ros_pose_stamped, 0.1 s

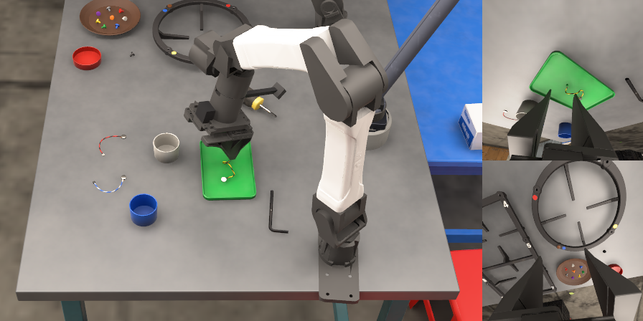R 399 -296 127, 2 -1 -100, 2 100 -1, 75. L 270 104 37, 23 17 -96, -54 84 2, 40. Camera 257 1130 1175, -1 -66 -75, -100 -5 6
right_pose: {position: {x: 0.3994, y: -0.2964, z: 0.1268}, orientation: {x: 0.008, y: 1.000, z: -0.006, w: 0.009}}
right_gripper: {position: 0.0750}
left_pose: {position: {x: 0.2697, y: 0.1038, z: 0.0375}, orientation: {x: -0.278, y: 0.950, z: 0.049, w: 0.135}}
left_gripper: {position: 0.0400}

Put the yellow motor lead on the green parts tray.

right_pose: {position: {x: 0.3994, y: -0.2962, z: 0.1267}, orientation: {x: 0.007, y: 1.000, z: -0.006, w: 0.009}}
left_pose: {position: {x: 0.2722, y: 0.1013, z: 0.0630}, orientation: {x: -0.280, y: 0.949, z: 0.040, w: 0.140}}
